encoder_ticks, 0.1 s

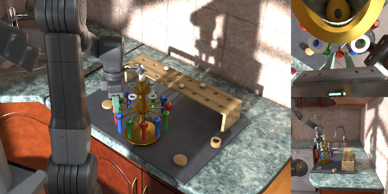R joints -18 19 106 0 55 78, 424 52 148, 0 0 -100, -87 -50 0, 32. Torso joints 496. Base. Camera -538 -454 996, 74 30 -60, 38 -92 0
1839,2268,3249,2048,2675,2940,32,496,0,0,2048

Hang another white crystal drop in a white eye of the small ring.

1839,2253,3239,2048,2700,2940,32,496,0,0,2048
